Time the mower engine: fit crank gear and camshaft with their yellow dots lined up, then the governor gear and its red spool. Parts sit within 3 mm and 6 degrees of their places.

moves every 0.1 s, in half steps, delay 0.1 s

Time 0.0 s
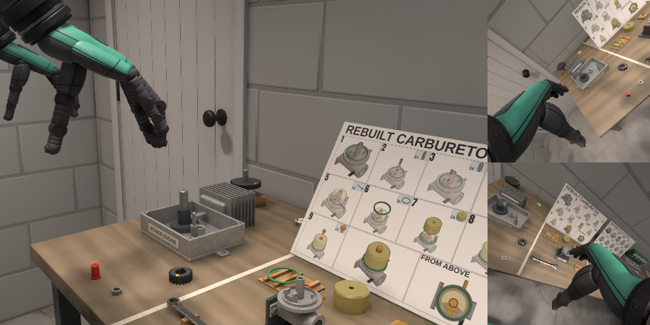C515 R458528385500600501588500548096t515488623i521606624m504606625r487607622l472604602e451512295 L401534475500600501412500452096t515512623i521394624m504394625r487393622l472396602e319543468

hold
B502501498
B507504494
R501500501 L501500501 B513509488
B520514482
B526517477
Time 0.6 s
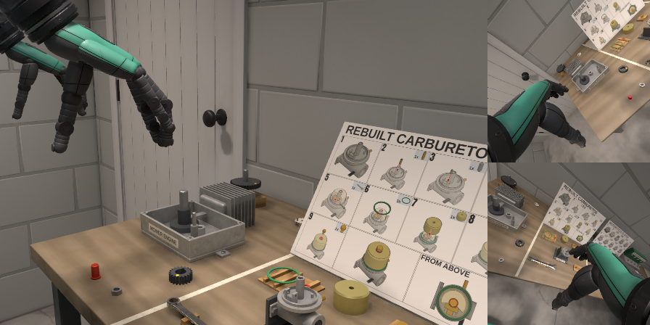C515 R462527386500600501589500545096t515488623i521606624m504606625r487607622l472604602e453512297 L408533478500600501411500455096t515512623i521394624m504394625r487393622l472396602e326543475

B531520473
B534522470
B536523468
B537523467
B536523468
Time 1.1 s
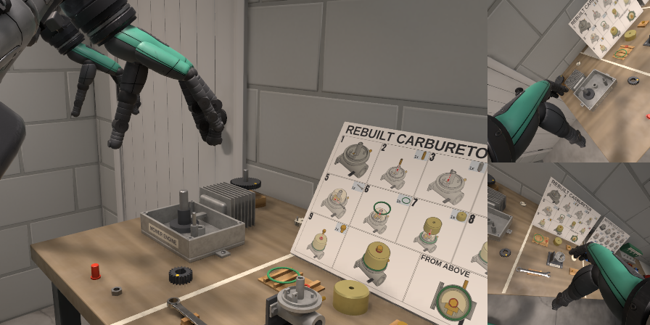C515 R476528392500600501593500536096t515488623i521606624m504606625r487607622l472604602e457512303 L432533488500600501407500464096t515512623i521394624m504394625r487393622l472396602e346543491

B535522469
B532521472
B528518475
B522514480
B516511485
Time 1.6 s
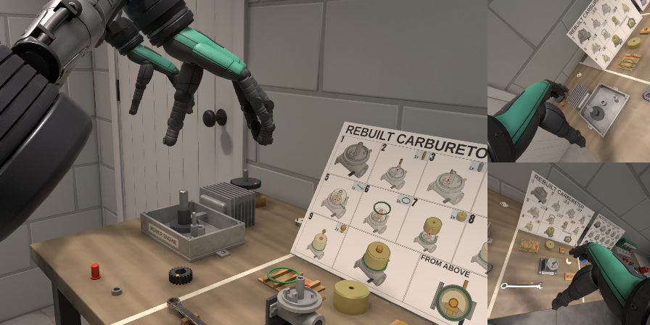C515 R492528396500600501597500526096t515488623i521606624m504606625r487607622l472604602e463512309 L458534497499600501403500474096t515512623i521394624m504394625r487393622l472396602e374543508

B509507491
hold
hold
hold
hold
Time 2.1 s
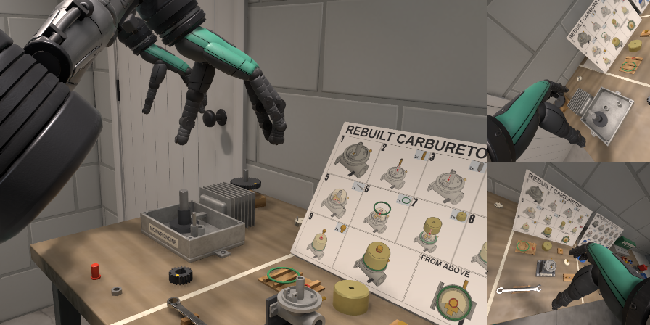C515 R494527396500600501597500524096t515488623i521606624m504606625r487607622l472604602e464512311 L462533497500600501403500476096t515512623i521394624m504394625r487393622l472396602e381543512

hold
hold
hold
hold
hold
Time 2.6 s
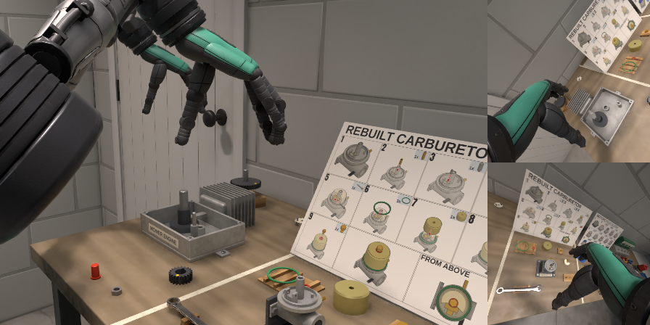C515 R494528396500600501597500524096t515488623i521606624m504606625r487607622l472604602e465512311 L462534497500600501403500476096t515512623i521394624m504394625r487393622l472396602e381543512

Lr500504501
Li501500500m501500500r500524499l501512505
Li502500500m502500500r501558481l504543504
Li502500500r502559455l507563480
Lr503538450l506550456
Lr502511468l503522458
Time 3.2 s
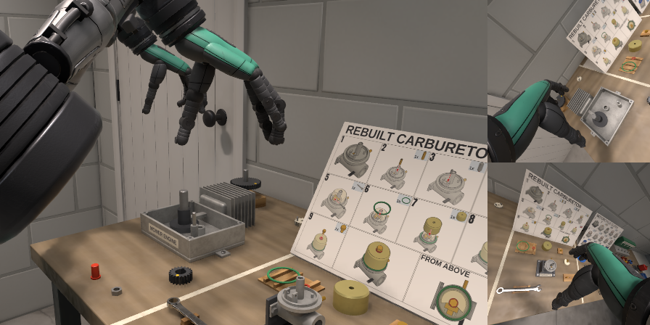C515 R494528396500600501597500524096t515488623i521606624m504606625r487607622l472604602e464512311 L462533497500600501403500476096t515512623i523395624m506394625r488450602l476440605e381543512

Ll500502476
Ll500499494
L500502497t500497501i501507501m500504500r500499495l500499496
L501510489500502500500t500491501i501512501m500509500
L503522476500506500500t500489501i500514501m500512500
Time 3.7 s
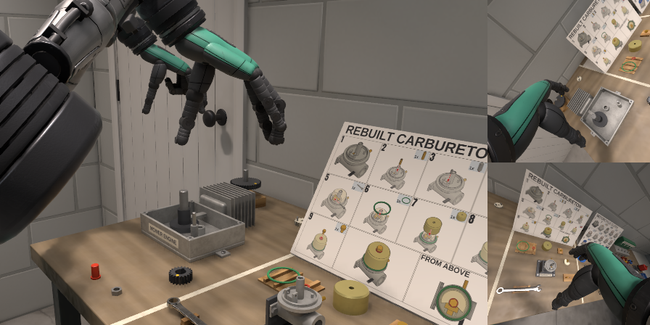C515 R494528396500600501597500524096t515488623i521606624m504606625r487607622l472604602e464512311 L463534497500600501403500476096t515512623i523396625m506395625r490460569l479462562e381543512

L505540458500516500500t500489500i500512500m500512500
L509556441500528500500t500488500i500511500m500512500
L511566428500544500500t500488500i500510500m500512500
L512572426497558500500t500493500i500504500m500510500
L512574423497564500500t500495500i500504500m500505500
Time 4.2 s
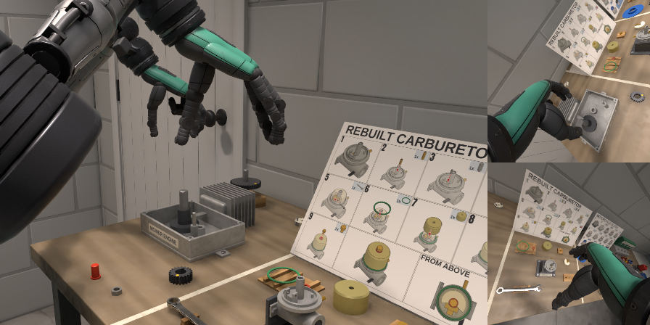C515 R494528396500600501597500524096t515488623i521606624m504606625r487607622l472604602e464512311 L465548482500600502400500503060t515492624i524418626m506416625r490460566l478461560e378548513

L512574423497564500500t500496500i500502500m500503500
L512574423499564499500t500498500i500501500
L513576421499564499500t500492499i500504499m500505499r500500499l501500499
L512578423497564500500t500498500i500501500m501501500r499500500l501500500
L512578426497562500500i500499500
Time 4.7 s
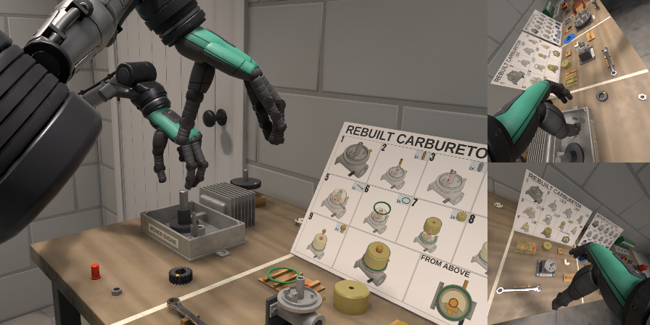C515 R494528396500600501597500524096t515488623i521606624m504606625r487607622l472604602e464512311 L468568462500600501419499558048t515485624i524422625m506422625r490460566l479461559e382550513

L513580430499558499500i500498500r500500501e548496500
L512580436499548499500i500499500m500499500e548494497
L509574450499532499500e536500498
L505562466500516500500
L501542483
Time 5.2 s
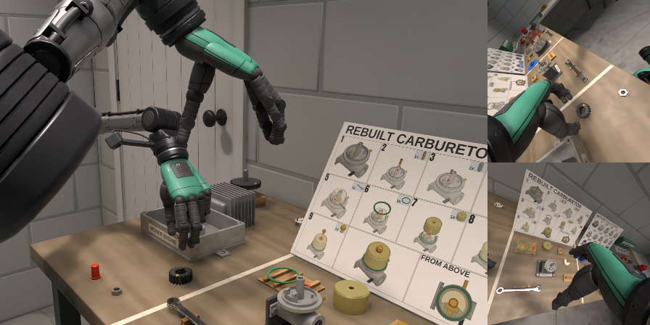C515 R494528396500600501597500524096t515488623i521606624m504606625r487607622l472604602e464512311 L471587446500600500449500586050t515486624i524420625m507420625r490460566l479461560e392550513

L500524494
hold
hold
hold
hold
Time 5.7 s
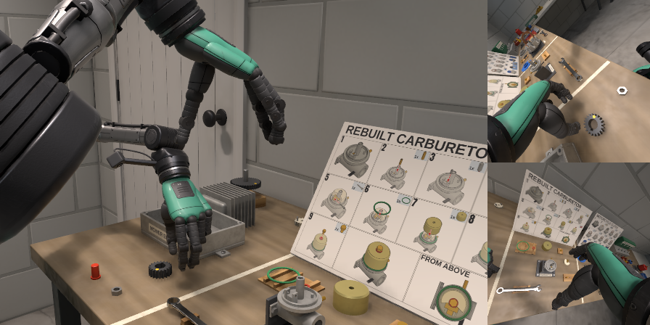C515 R494528396500600501597500524096t515488623i521606624m504606625r487607622l472604602e464512311 L471594444500600500451500587050t515486624i524420625m507420625r490460566l479461560e393551513

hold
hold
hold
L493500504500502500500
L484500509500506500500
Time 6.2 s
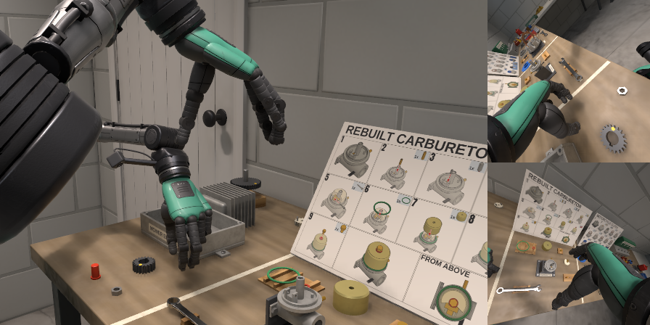C515 R494528396500600501597500524096t515488623i521606624m504606625r487607622l472604602e464512311 L471594444500600500451500587050t515486624i524420625m507420625r490460566l479461560e393551513

L468500518499518499500
L456500523499530499500
L455498524500532500500
L460498522500528500500
L472500514499516501500
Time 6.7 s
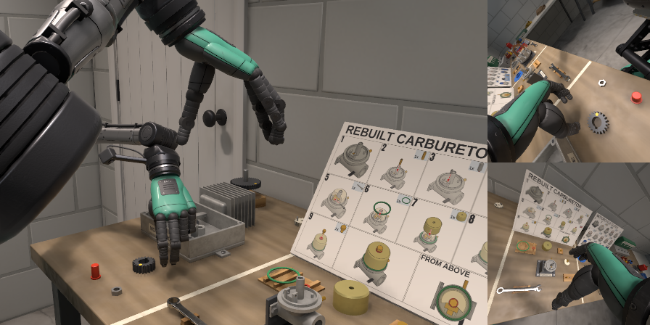C515 R494528396500600501597500524096t515488623i521606624m504606625r487607622l472604602e464512311 L463594449501600500468500595050t515486624i524420625m507420625r490460566l479461560e386553514

L484500509500506503500
L493500504501502501500
hold
hold
hold
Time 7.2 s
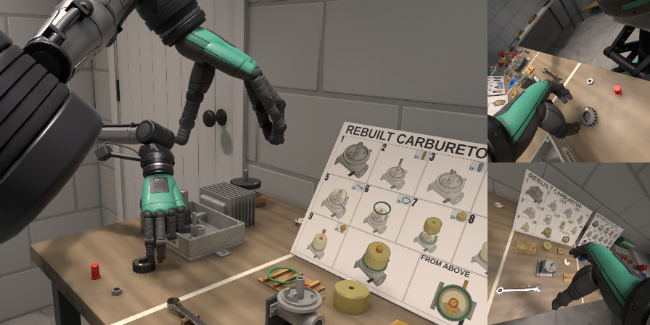C515 R494528396500600501597500524096t515488623i521606624m504606625r487607622l472604602e464512311 L459594451500600500475500597050t515486624i524420625m507420625r490460566l479461560e383554514

hold
L493500504500506500500
L485498508500514500500
L480498510500524500500
L478498511500528500500
L480500510500522500500
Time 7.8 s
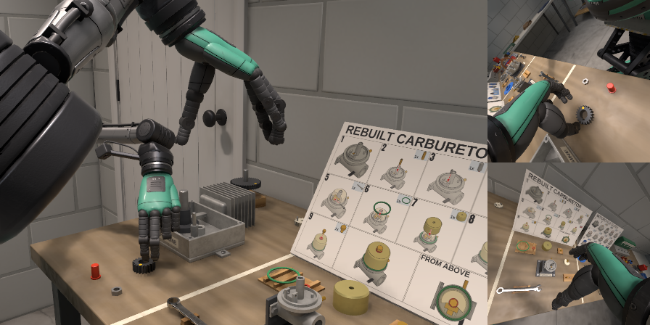C515 R494528396500600501597500524096t515488623i521606624m504606625r487607622l472604602e464512311 L456594452500600500485500599050t515486624i524420625m507420625r490460566l479461560e382554514

L485500508500514500500
L493500504
hold
hold
hold
hold
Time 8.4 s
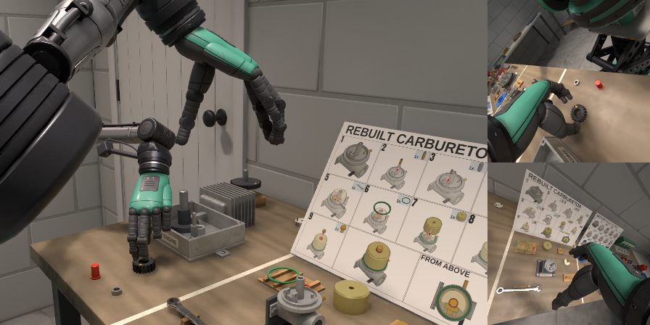C515 R494528396500600501597500524096t515488623i521606624m504606625r487607622l472604602e464512311 L453594454500600500497500600050t515486624i524420625m507420625r490460566l479461560e381554514

hold
L497504500
L497508500
L499508501
L500508500
L499510499
L499510499
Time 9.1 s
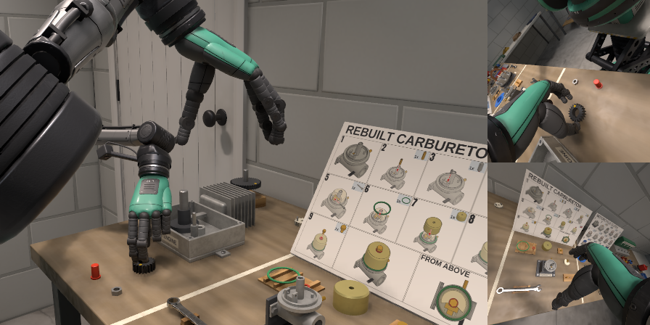C515 R494528396500600501597500524096t515488623i521606624m504606625r487607622l472604602e464512311 L452596454500600500497500600050t515486624i524420625m507420625r490460566l479461560e381555514

L500510500
L500510500
L500508500
L500508500
L500510500
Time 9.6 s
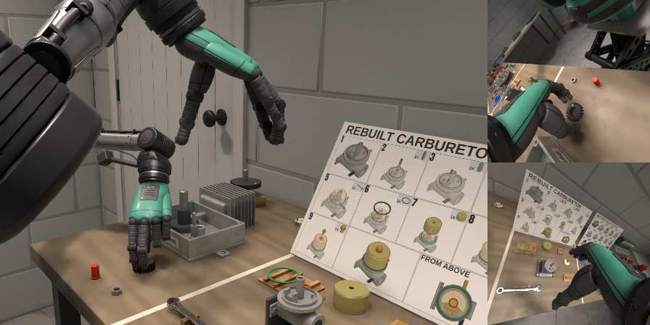C515 R494528396500600501597500524096t515488623i521606624m504606625r487607622l472604602e464512311 L452598454500600500497500600050t515486624i524420625m507420625r490460566l479461560e380555514

L499510499
L499508499
L500508500
L500508500
hold
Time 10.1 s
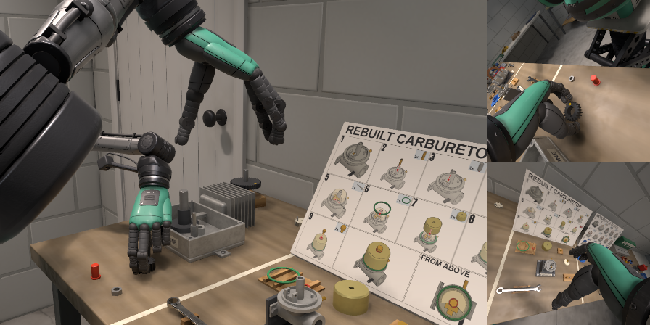C515 R494528396500600501597500524096t515488623i521606624m504606625r487607622l472604602e464512311 L452601454500600500497500600050t515486624i524420625m507420625r490460566l479461560e380556514

hold
hold
Lt500495500i500505500m500505500
L500500500
Lt500495500i500505500m500505500
Lt500496500i500505500m500505500
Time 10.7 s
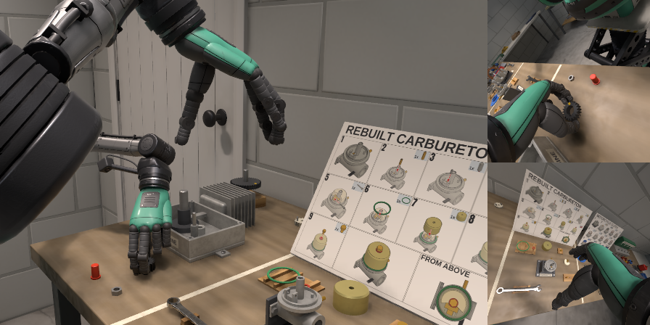C515 R494528396500600501597500524096t515488623i521606624m504606625r487607622l472604602e464512311 L453602454500600500497500600041t515481624i524425625m507425625r490460566l479461560e380556514

Lt500496500i500505500m500505500
Lt500499500i500501500m500501500
Lt501489498i499504499m500504498r500500498l500500499
Lt502478495i499509498m499509497r500500497l500500497
Lt502471492i498513497m499513496
Lr500500497l501500497
